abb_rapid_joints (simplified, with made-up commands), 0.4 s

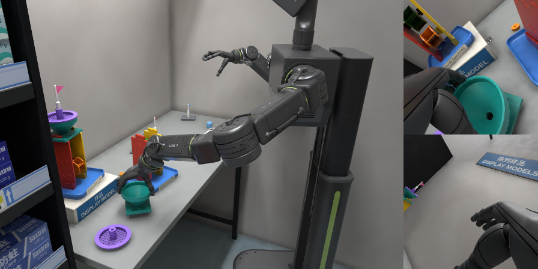R joints -34 35 66 136 109 -52 -32, 352 -372 357, 69 32 -65, 59 27 76, 81, tips 13 -10 103, 18 89 104, 3 90 105, -11 90 102, -24 88 86. L joints 73 51 -99 94 47 -41 51, 576 221 74, 0 0 -100, -97 23 0, 81, tips 13 15 101, 18 -93 102, 3 -93 104, -10 -88 102, -24 -86 87. Torso joints 765. Base. Camera 325 1114 675, 4 -91 -40, -100 -5 1
T_ROB_R: MoveAbsJ [-34.1,35.4,65.8,135.9,108.8,-51.7,-32.0], v10, fine, tool0;
T_ROB_R: g_MoveTo 80.6;
T_ROB_R: Set_thumb [12.5,-10.4,103.3];
T_ROB_R: Set_index [17.7,89.0,104.3];
T_ROB_R: Set_middle [3.3,89.6,105.3];
T_ROB_R: Set_ring [-10.5,89.9,102.2];
T_ROB_R: Set_little [-23.7,87.9,85.7];
T_ROB_L: MoveAbsJ [73.3,51.1,-98.7,94.1,47.2,-40.9,50.9], v10, fine, tool0;
T_ROB_L: g_MoveTo 80.6;
T_ROB_L: Set_thumb [13.3,14.6,101.0];
T_ROB_L: Set_index [18.0,-92.8,101.7];
T_ROB_L: Set_middle [3.3,-92.9,103.8];
T_ROB_L: Set_ring [-10.4,-88.2,101.7];
T_ROB_L: Set_little [-23.8,-85.8,86.8];
Set_torso [765.3];
Set_base [0.0,0.0,0.0];

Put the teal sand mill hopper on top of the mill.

T_ROB_R: MoveAbsJ [-34.2,35.4,65.8,135.9,108.8,-51.7,-32.0], v10, fine, tool0;
T_ROB_R: Set_ring [-10.6,89.9,102.2];
T_ROB_L: MoveAbsJ [84.2,55.0,-99.6,99.2,62.7,-44.0,35.5], v150, fine, tool0;
T_ROB_L: g_MoveTo 80.0;
T_ROB_L: Set_thumb [9.3,5.6,103.0];
T_ROB_L: Set_index [17.8,-83.2,104.8];
T_ROB_L: Set_middle [3.4,-86.1,104.9];
T_ROB_L: Set_ring [-9.4,-83.3,102.7];
T_ROB_L: Set_little [-23.7,-86.4,86.3];
Set_base [0.0,-0.1,0.0];
